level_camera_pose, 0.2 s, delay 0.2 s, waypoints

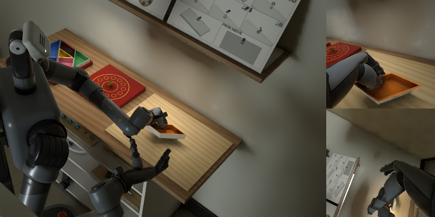R 74 993 835, 11 -13 99, 95 31 -7, 96, tips 17 -13 122, 29 106 123, 6 107 125, -18 107 121. L 162 1327 1262, 55 84 4, 8 -1 -100, 0, tips 16 -39 123, 24 -52 124, 6 -53 124, -13 -40 61. Base. Camera 1399, 8 69 71, 99 -12 0
R518748459511487599595531493096t500500500i500500500m500500500r500500500 L540832565555584504508499400000t500500500i500500500m500500500r500500500 B500500500

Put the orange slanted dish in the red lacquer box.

L543826565554583488480499402000t507463479i498521489m500517489r500499496 B500500501
